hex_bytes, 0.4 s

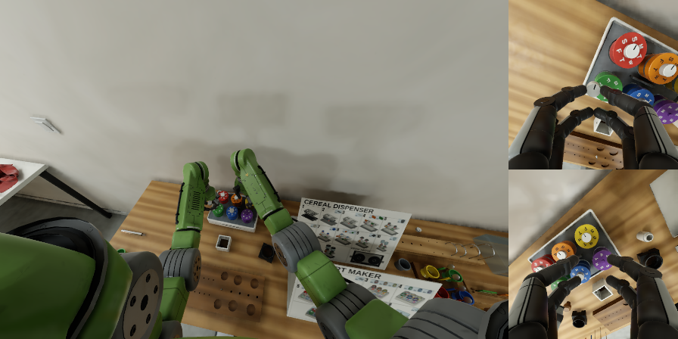R -36 686 400, 0 100 0, 70 0 -72, 40, tips 18 -28 147, 18 28 147, -18 28 147, -18 -28 147. L -213 735 387, 0 100 0, 98 0 17, 17, tips 18 16 146, 18 -17 146, -18 -6 143, -18 8 143. Base. Camera 878, 0 77 64, 100 0 0

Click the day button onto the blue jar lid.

7FD8037FE800800800ADA80080080080080080080080080080080080075794F80A8027FB88BFA8800800800800800800800800800800800800800800800
